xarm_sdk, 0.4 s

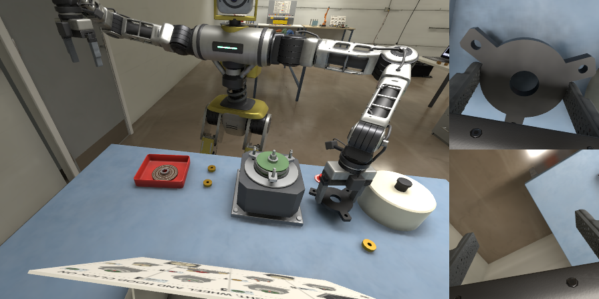R 351 -420 332, 0 0 -100, 7 100 0, 110. L 370 449 45, 0 0 -100, -40 92 0, 91. Base. Camera 875 290 498, -77 -29 -57, -37 93 2
right.set_servo_cartesian([350.8, -419.8, 331.9, 179.9, -0.2, 175.8])
right.set_gripper_position(850)
left.set_servo_cartesian([370.2, 448.7, 45.3, -180.0, 0.0, -156.4])
left.set_gripper_position(702)
base.move(0.0, 0.0, 0.0)

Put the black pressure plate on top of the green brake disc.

right.set_servo_cartesian([350.6, -420.3, 331.8, 179.9, -0.2, 175.8])
left.set_servo_cartesian([370.8, 448.0, 78.8, -179.9, 0.1, -156.4])
left.set_gripper_position(618)
base.move(0.1, -0.1, 0.0)
